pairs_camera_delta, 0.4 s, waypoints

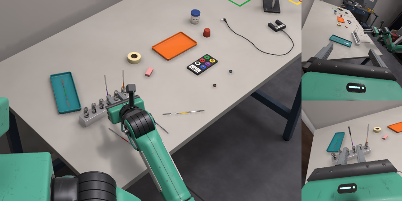R -118 -9 1636, -41 -39 82, 90 -33 29, 26. L -557 -81 1540, 89 -3 45, 39 53 -75, 110. Camera 1275, 3 -71 -71

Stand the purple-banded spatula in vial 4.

R: position x=-21 y=-14 z=+49 rotation rx=+0.5 ry=-0.2 rz=+0.2 grip=-11 | L: position x=+0 y=+0 z=+0
